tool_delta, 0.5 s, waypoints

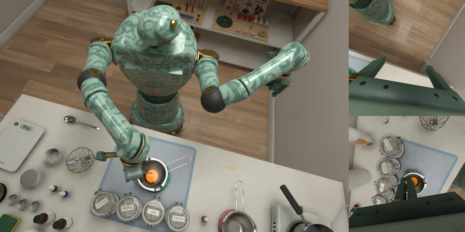R -100 681 114, -16 98 -15, -30 9 95, 5. L 428 636 443, 0 100 0, 100 0 -8, 110. Base. Camera 913, 8 89 44, 100 -9 0

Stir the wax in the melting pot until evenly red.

R501499498500500500495 L500500500 B500500500
